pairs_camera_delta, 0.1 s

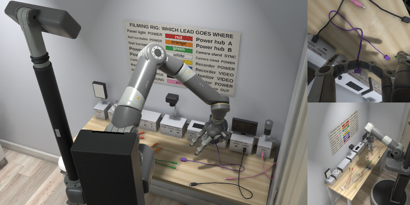R 316 212 1702, 3 73 68, -94 25 -23, 0, tips 0 -13 158, 30 112 167, 0 8 160, -30 112 166. Base. Camera 1312, -6 -81 -59

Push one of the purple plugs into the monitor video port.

position x=+40 y=+10 z=-7 rotation rx=+1.5 ry=+12.8 rz=+8.2 thumb thumb_x=+0 thumb_y=+3 thumb_z=-2 index index_x=+0 index_y=+2 index_z=-2 middle middle_x=+0 middle_y=-5 middle_z=-3 ring ring_x=+0 ring_y=+1 ring_z=+0 | base forward=+0 left=+0 turn_left=+0.0
